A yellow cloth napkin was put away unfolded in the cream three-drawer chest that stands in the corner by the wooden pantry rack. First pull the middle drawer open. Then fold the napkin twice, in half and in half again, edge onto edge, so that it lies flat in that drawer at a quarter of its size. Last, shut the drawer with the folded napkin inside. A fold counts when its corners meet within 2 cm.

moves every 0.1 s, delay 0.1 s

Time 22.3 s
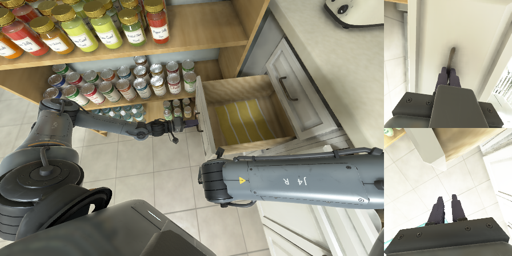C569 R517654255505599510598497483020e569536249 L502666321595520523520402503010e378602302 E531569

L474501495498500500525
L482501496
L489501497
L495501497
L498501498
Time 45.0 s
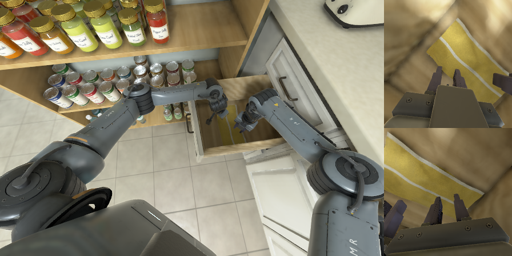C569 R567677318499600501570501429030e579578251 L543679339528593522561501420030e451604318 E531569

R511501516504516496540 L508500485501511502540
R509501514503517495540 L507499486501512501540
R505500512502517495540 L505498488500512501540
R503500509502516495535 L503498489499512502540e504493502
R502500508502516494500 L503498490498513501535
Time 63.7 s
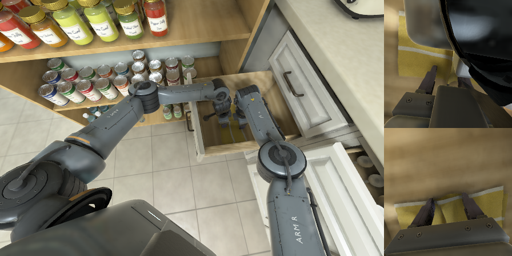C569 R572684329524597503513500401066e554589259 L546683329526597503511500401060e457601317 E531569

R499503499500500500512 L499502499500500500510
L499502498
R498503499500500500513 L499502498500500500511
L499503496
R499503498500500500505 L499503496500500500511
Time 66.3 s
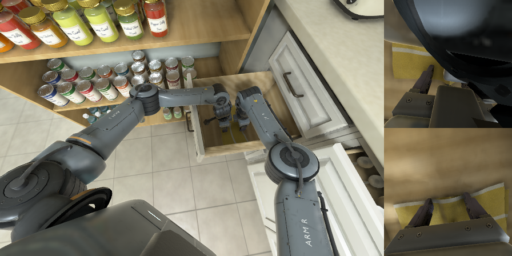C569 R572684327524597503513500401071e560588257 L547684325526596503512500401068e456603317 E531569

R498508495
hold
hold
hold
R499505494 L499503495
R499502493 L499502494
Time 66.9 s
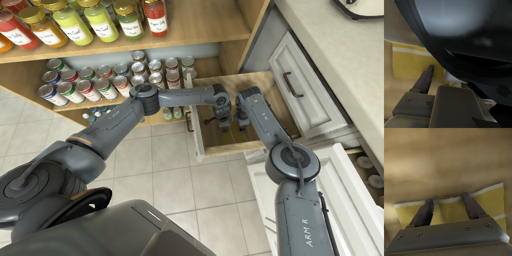C569 R572684327524597503513500401071e561588257 L547684325526596503512500401068e456603316 E531569

R499499494 L499498494
R499495497 L499495497
R499490502 L500491502500500500500
R500488506 L500489505
R500493507 L500494506
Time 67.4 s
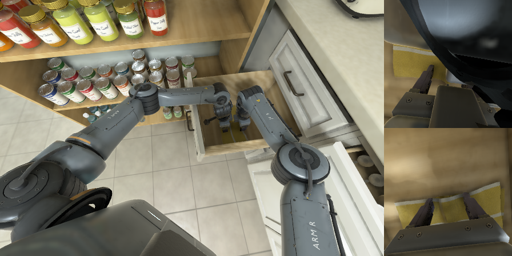C569 R572680326524597503513500401071e563585257 L547681324526596503511500401068e456601318 E531569

R499501506 L499501505
R498508503 L498507502
R499512501 L499510500
R500512500 L500510500
R500511500500500500489 L501508500500500500492
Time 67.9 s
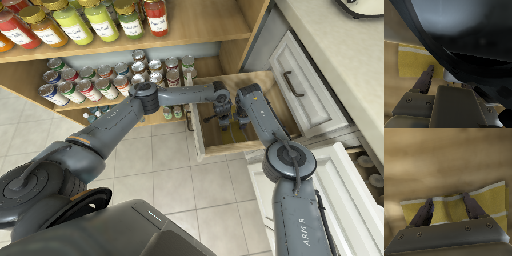C569 R572684329524597503513500401071e556589259 L546683326526596503511500401068e456602317 E531569

R500507501 L500505500
R500508499500500500490 L499504500500500500490
R499507498
R498507497500500500490 L498503498500500500490
R498507497500500500490 L498504498500500500490
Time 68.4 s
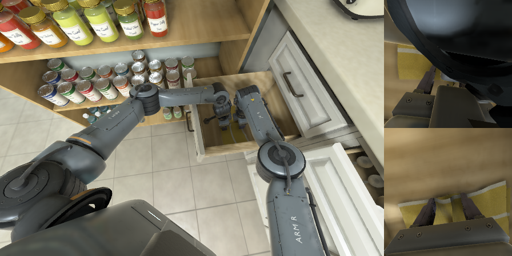C569 R572684329524597503513500401060e554589259 L547684326526596503511500401051e456602317 E531569

R498508497500500500490 L498504498499500500490
L498504498499500500490
R498507497500500500490 L498503498500500501490
R498507497500500500490 L498504498500500501490
R498508497500500500490 L498504498500500500490
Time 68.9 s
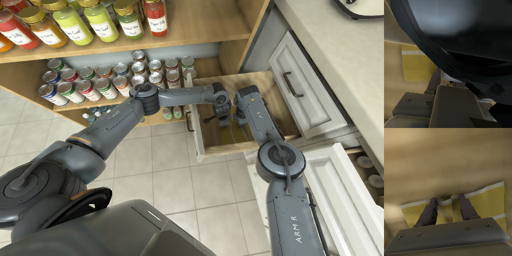C569 R572684329524597503513500401051e554589259 L547684326526597503511500401029e457602317 E531569

R498507497 L498503498500500500490
R498506497 L498503499500499500490
R499505497500500500490 L498503499500499500490
R499505497500500500490 L497503499500500500495
R498503497500500500490 L497502500500500500495
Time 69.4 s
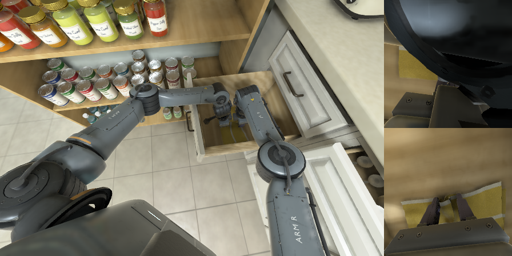C569 R572684329524597503513500401041e554589259 L547684326526596503511500401005e456603317 E531569

R498502497500500500490 L498501499
R499502498500500500490
R500503499500500500490 L499502499
R500503499500500500490 L499502499499500501490
R500503498500500500490
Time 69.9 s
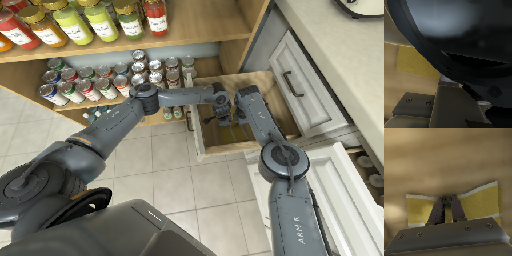C569 R572683329524597503513500401018e555589259 L546684326526596503512500401003e456602317 E531569

R500503498499500500491 L499502499500500500500
R500503498499500500491
R499503498500500500491
hold
hold
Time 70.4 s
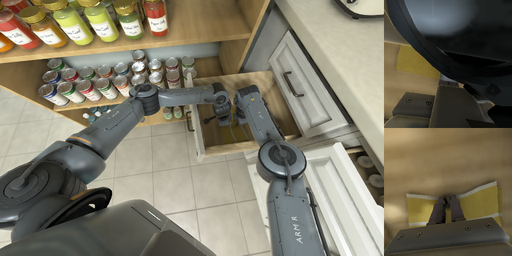C569 R572684329524597503513500401017e555589259 L546684326526596503511500401003e456603317 E531569

R500504498500500500510 L499502499500500500511
R500504498500500500520 L499502499500500500518
R500505498 L499503499
R500505498499500500530 L499503499500500501526
L499503498
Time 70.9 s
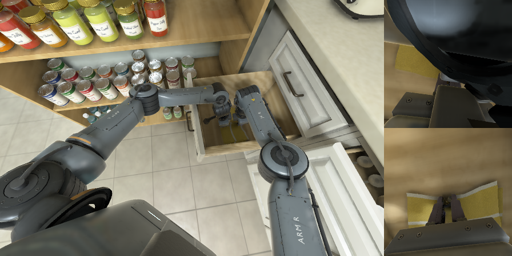C569 R572684329524597504513500401033e554589259 L546684326526596503511500401025e456603317 E531569

R498504497500500500517 L499502497499500500508
R499505497 L499503496
R499505498500500500510 L499503497500500500507
L499503497
R499504497500500500511 L499502497500500500508
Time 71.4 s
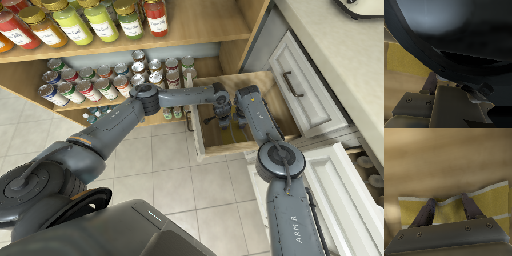C569 R572684329524597503513500401067e553589259 L547684325526596503511500401044e456603317 E531569

R499505498
R499505498500500500510 L499503497500500500508
hold
L499502496
R499505498
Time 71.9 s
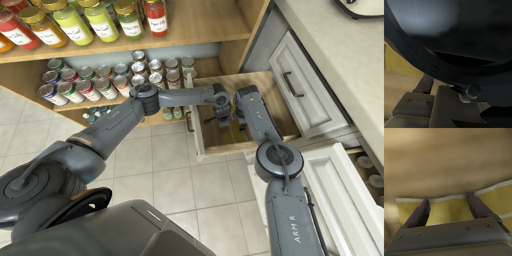C569 R572684330524597503513500401087e553590259 L547684325526596503511500401060e456603317 E531569

L500503496
hold
hold
L499503498
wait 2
R499501497
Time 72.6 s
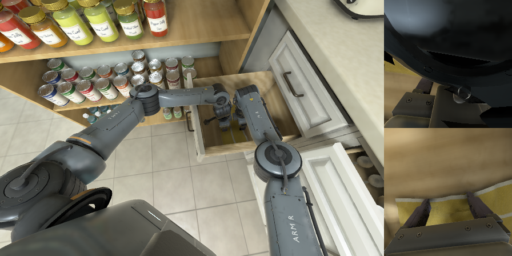C569 R572684330524597503513500401087e552590259 L547684325526596503511500401060e456603317 E531569

R500496497
R502490497 L501502499
R503487498 L502502501
R506490498 L504502503
R507494498 L505502505
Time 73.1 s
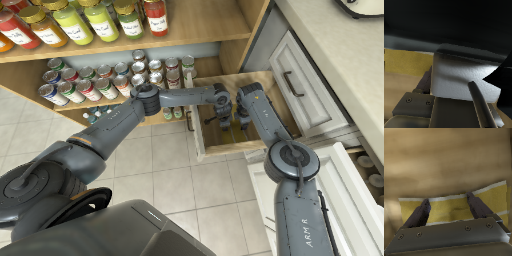C569 R573679329524597503513500401088e560586258 L548684325526596503511500401060e458602316 E531569

R507497498 L505502505
R506499498 L503501504
R505500498 L502498502
R503501499 L501494501
R502502500 L499489500
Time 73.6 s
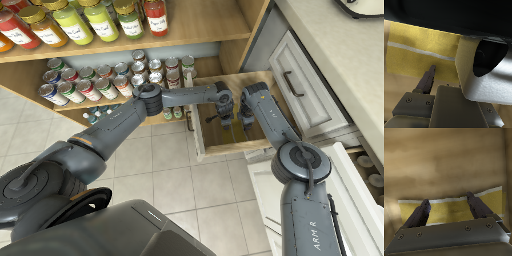C569 R576678328524597503513500401088e563585258 L549682327526596503511500401060e460601316 E531569

R501502500 L498487500
L499491500
R500501500
hold
hold
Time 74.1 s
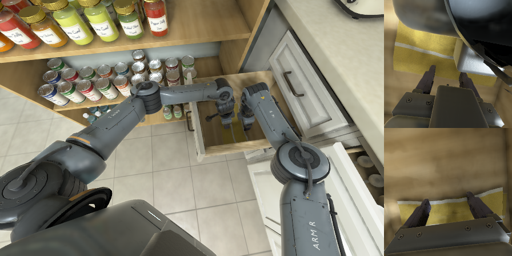C569 R577679328524597503513500401088e562585258 L549679327526596503511500401060e459600317 E531569

R497501499500504500487 L498502500500504500514
R494502497500507500500 L497503499500507500500
R492504497500505500500 L497505499500505500500e499498501
R493506498 L498507500
R496508499 L500508500
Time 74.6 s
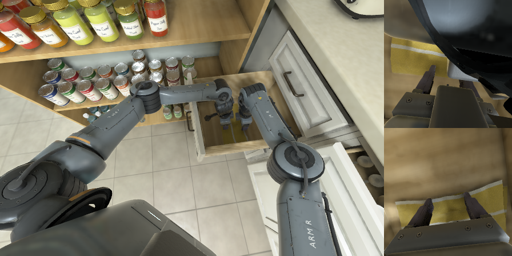C569 R573681327525597502506500400075e560587258 L548681327526596501504500400074e458600317 E531569

R499510500 L500509500
R500510500 L500509500
R500509501 L500508500
R500507500 L500505500
hold
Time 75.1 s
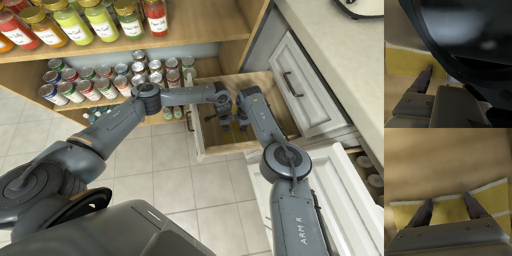C569 R574684327525597501506500400075e556589258 L548684327527596501504500400074e458602316 E531569

L498505499500500501492
hold
L498505499500500500500
hold
hold
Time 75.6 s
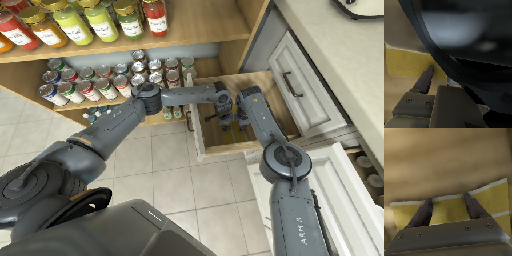C569 R574684327524597501506500400075e557589258 L548684327526596501504500400066e458601316 E531569

hold
R498507499500500500492 L497505498500500500490
R498508499 L497506498
R498508498500500500490 L497506498500500501491
hold
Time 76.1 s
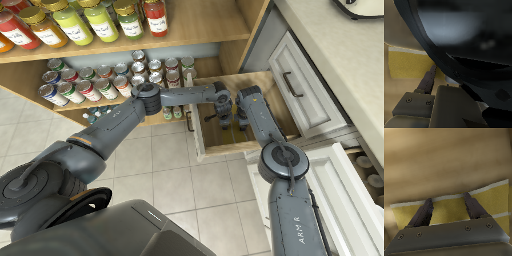C569 R574684327525597501506500400074e556590258 L548684327527596501504500400048e458601316 E531569

L497506498500500500492
R498508496500500500490
R498508496500500500490 L497506498
R499507496500500501490
R499507496500500500490
